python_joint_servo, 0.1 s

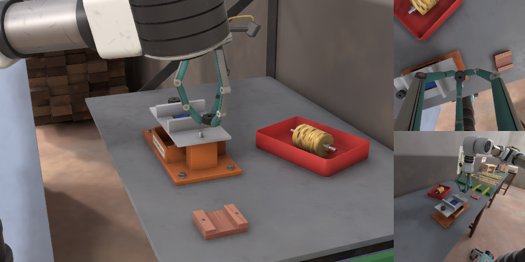R joints 108 39 -88 125 101 -92 -139, 494 -72 924, 0 0 -100, -70 -72 0, 22, tips 0 -17 198, 17 9 199, -14 8 199. Torso joints 251. Camera 270 -1012 1297, 19 90 -38, 98 -21 -2
arm.servo_j([1.887, 0.673, -1.543, 2.189, 1.768, -1.610, -2.423])
arm.gripper.move(0.022)
arm.move_thumb(0.000, -0.017, 0.198)
arm.move_index(0.017, 0.009, 0.199)
arm.move_middle(-0.014, 0.008, 0.199)
torso.move(0.251)

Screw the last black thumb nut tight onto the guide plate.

arm.servo_j([1.849, 0.621, -1.526, 2.200, 1.741, -1.610, -2.821])
arm.gripper.move(0.007)
arm.move_thumb(0.000, -0.004, 0.194)
arm.move_index(-0.004, -0.003, 0.191)
arm.move_middle(0.006, -0.002, 0.190)
